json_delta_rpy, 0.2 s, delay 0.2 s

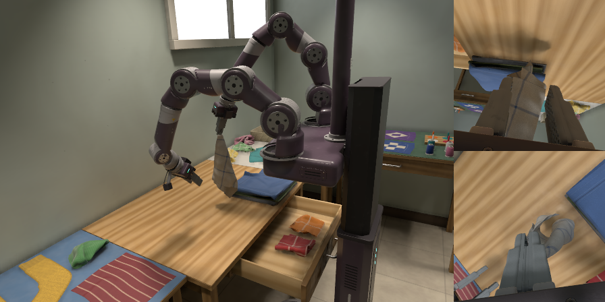R 458 -58 1151, 37 1 -93, -50 -84 -20, 2. L 456 145 992, -6 -67 -74, 100 -9 0, 39. Base. Camera -282 989 1485, 53 -78 -32, -84 -54 -7

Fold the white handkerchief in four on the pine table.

{"right": {"position": {"x": 0.4, "y": -0.6, "z": 0.5}, "rotation": {"roll": -0.5, "pitch": -0.3, "yaw": 2.1}, "grip": 0.06}}
